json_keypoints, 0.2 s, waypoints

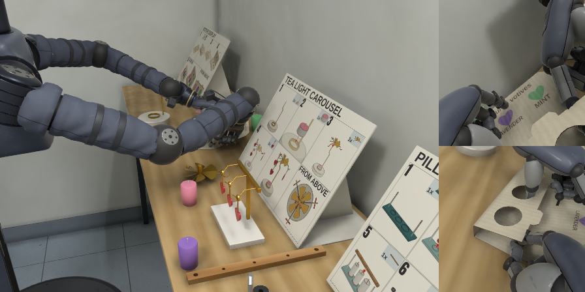R 581 -22 795, -41 -1 -91, 32 93 -16, 0, tips 33 78 95, 29 110 121, 5 40 64, -10 38 59, -22 37 55. L 658 95 817, 38 -23 -90, -77 47 -44, 77, tips 14 18 119, 15 -106 124, 6 -44 74, -10 -40 66, -22 -39 60. Base. Camera 155 -1129 1355, 34 85 -42, 93 -38 -2
{"right": {"points": [629.5, -20.1, 904.9, 577.4, -31.2, 796.9, 583.8, -12.6, 793.7], "thumb": [32.8, 78.1, 94.6], "index": [28.8, 109.9, 121.3], "middle": [5.4, 40.5, 64.1], "ring": [-9.8, 37.5, 59.0], "little": [-21.7, 37.2, 54.7]}, "left": {"points": [612.3, 121.6, 924.7, 620.3, 117.2, 795.6, 694.9, 71.9, 838.4], "thumb": [14.4, 17.6, 119.5], "index": [15.4, -105.7, 123.5], "middle": [6.1, -43.6, 74.1], "ring": [-9.8, -40.0, 66.0], "little": [-21.6, -39.2, 59.6]}, "base": [0.0, 0.0, 0.000]}

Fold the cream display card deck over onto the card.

{"right": {"points": [630.9, -13.9, 904.0, 577.5, -31.2, 797.5, 583.7, -12.7, 793.2], "thumb": [33.1, 77.5, 94.2], "index": [23.8, 96.7, 124.8], "middle": [5.4, 40.5, 64.0], "ring": [-9.8, 37.6, 58.8], "little": [-21.5, 37.2, 54.7]}, "left": {"points": [613.4, 121.2, 921.6, 622.5, 116.0, 793.0, 695.0, 71.9, 834.7], "thumb": [14.4, 15.2, 121.3], "middle": [6.1, -43.4, 73.3], "ring": [-9.8, -40.0, 65.3], "little": [-21.2, -39.1, 58.9]}, "base": [0.3, 0.0, 0.001]}
